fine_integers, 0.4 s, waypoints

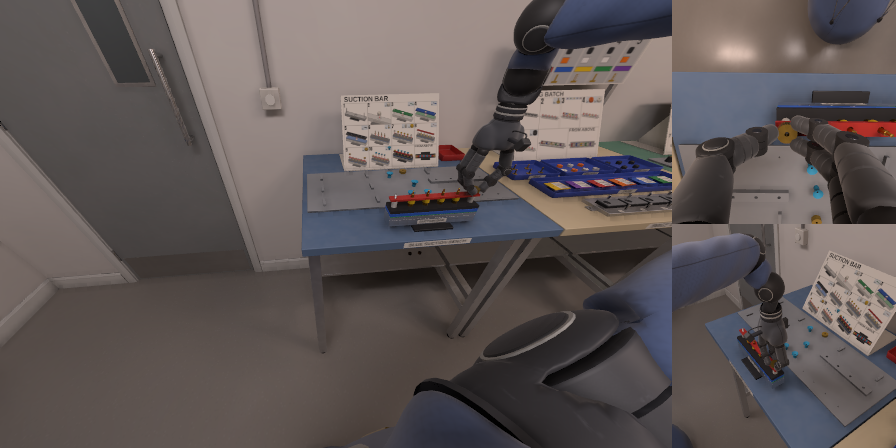R 443 -668 109, 0 0 -100, 42 91 0, 15, tips 0 -19 176, 15 18 178, -15 19 178. Base. Camera 127 -47 428, 69 -36 -63, -47 -88 0
44315,-66843,10885,-6745,-30670,-4,1458,0,-1862,17631,1517,1788,17825,-1517,1905,17802,0,0,0

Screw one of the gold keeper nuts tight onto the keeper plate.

44241,-66691,10861,-17234,-26274,100,42,0,-1079,17334,1517,1078,17576,-1517,1099,17566,-1,-1,0
